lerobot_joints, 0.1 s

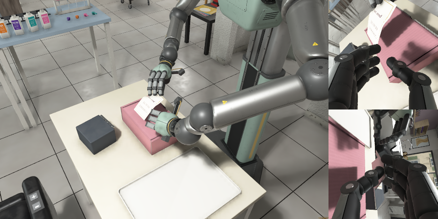R joints 20 31 -65 108 2 -12 42, 491 112 183, 55 81 -21, 27 6 96, 0, tips 0 -7 144, 23 6 146, 0 8 147, -23 4 146. L joints 53 64 -75 86 -43 37 82, 532 245 163, 12 -83 -55, -81 23 -54, 11, tips 0 15 145, 23 -13 146, 0 -13 147, -23 -13 146. Torso joints 846. Base. Camera 735 883 805, -26 -71 -66, -94 34 0
{"right_j1.pos": 19.9, "right_j2.pos": 31.3, "right_j3.pos": -65.4, "right_j4.pos": 107.8, "right_j5.pos": 1.9, "right_j6.pos": -12.2, "right_j7.pos": 42.5, "right_grip.pos": 0, "right_thumb_x.pos": 0.0, "right_thumb_y.pos": -7.0, "right_thumb_z.pos": 144.5, "right_index_x.pos": 23.0, "right_index_y.pos": 5.5, "right_index_z.pos": 145.7, "right_middle_x.pos": 0.0, "right_middle_y.pos": 7.5, "right_middle_z.pos": 147.1, "right_ring_x.pos": -23.0, "right_ring_y.pos": 4.0, "right_ring_z.pos": 146.0, "left_j1.pos": 52.7, "left_j2.pos": 64.0, "left_j3.pos": -74.5, "left_j4.pos": 85.8, "left_j5.pos": -43.1, "left_j6.pos": 37.0, "left_j7.pos": 81.6, "left_grip.pos": 8, "left_thumb_x.pos": 0.0, "left_thumb_y.pos": 14.9, "left_thumb_z.pos": 145.0, "left_index_x.pos": 23.0, "left_index_y.pos": -13.2, "left_index_z.pos": 146.5, "left_middle_x.pos": 0.0, "left_middle_y.pos": -13.5, "left_middle_z.pos": 146.6, "left_ring_x.pos": -23.0, "left_ring_y.pos": -13.4, "left_ring_z.pos": 146.5, "t1.pos": 846.4, "forward.pos": 0.0, "left.pos": 0.0, "turn_left.pos": 0.0}

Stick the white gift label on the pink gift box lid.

{"right_j1.pos": 20.0, "right_j2.pos": 31.3, "right_j3.pos": -65.4, "right_j4.pos": 107.6, "right_j5.pos": 1.8, "right_j6.pos": -12.0, "right_j7.pos": 42.6, "right_grip.pos": 0, "right_thumb_x.pos": 0.0, "right_thumb_y.pos": -3.1, "right_thumb_z.pos": 143.3, "right_index_x.pos": 23.0, "right_index_y.pos": 5.0, "right_index_z.pos": 145.5, "right_middle_x.pos": 0.0, "right_middle_y.pos": 4.3, "right_middle_z.pos": 145.9, "right_ring_x.pos": -23.0, "right_ring_y.pos": 3.2, "right_ring_z.pos": 145.3, "left_j1.pos": 52.7, "left_j2.pos": 64.0, "left_j3.pos": -74.5, "left_j4.pos": 85.8, "left_j5.pos": -43.1, "left_j6.pos": 37.0, "left_j7.pos": 81.6, "left_grip.pos": 9, "left_thumb_x.pos": 0.0, "left_thumb_y.pos": 16.1, "left_thumb_z.pos": 145.3, "left_index_x.pos": 23.0, "left_index_y.pos": -12.9, "left_index_z.pos": 146.6, "left_middle_x.pos": 0.0, "left_middle_y.pos": -13.8, "left_middle_z.pos": 146.7, "left_ring_x.pos": -23.0, "left_ring_y.pos": -13.3, "left_ring_z.pos": 146.4, "t1.pos": 846.4, "forward.pos": 0.0, "left.pos": 0.0, "turn_left.pos": 0.0}
